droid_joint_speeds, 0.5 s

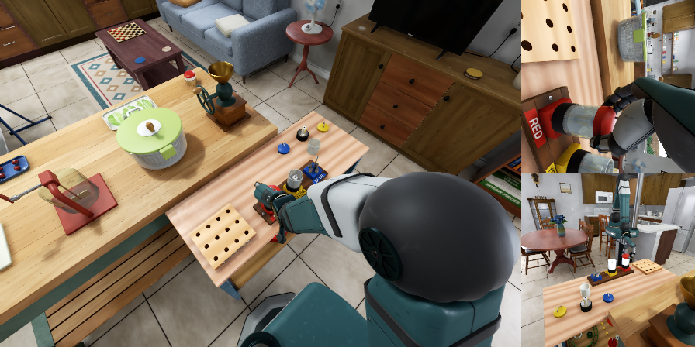R joints -71 29 132 -31 -50, 242 472 131, 56 19 -81, -32 95 1, 46, tips 14 16 124, 25 77 125, 5 78 125. Torso joints 726. Base. Head 50 57. Camera -15 226 805, 35 42 -84, 77 -64 0

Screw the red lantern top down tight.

[0.07, -0.04, -0.23, 0.63, 0.90, 0.68, 0.000, 0.000, 0.000, 0.000, 0.000, 0.000, 0.000, 0.000, 0.000, 0.000, 0.000, 0.000, 0.000, 0.00, 0.00]
